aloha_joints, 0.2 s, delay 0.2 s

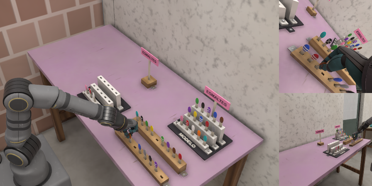R joints 51 4 29 124 33 22 -51, 458 -108 64, -1 0 -100, 100 1 -1, 0, tips 13 31 106, 14 46 106, 5 37 62. Torso joints 452. Base. Camera -12 -828 1046, 44 61 -66, 81 -58 0
[0.895, 0.070, 0.512, 2.157, 0.575, 0.383, -0.888, 0.00, 0.013, 0.031, 0.106, 0.014, 0.046, 0.106, 0.005, 0.037, 0.062, 0.452, 0.000, 0.000, 0.000]

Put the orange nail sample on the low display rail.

[0.860, 0.022, 0.521, 2.101, 0.469, 0.453, -0.721, 0.00, 0.014, 0.041, 0.102, 0.015, 0.036, 0.103, 0.005, 0.037, 0.058, 0.452, 0.000, 0.000, 0.000]
